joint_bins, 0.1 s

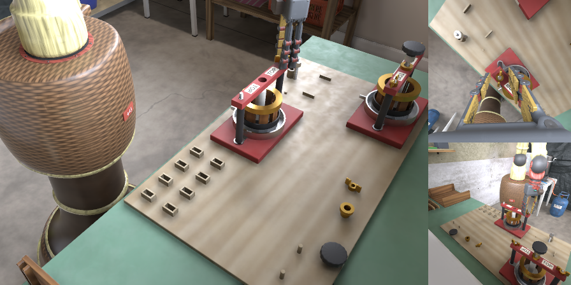R joints -17 19 33 85 1 43 167, 595 174 960, -1 1 -100, 49 -87 -1, 46. Torso joints 265. Camera 662 -780 1530, -19 70 -69, 96 26 0

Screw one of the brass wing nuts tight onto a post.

128 128 128 128 128 128 128 101 128
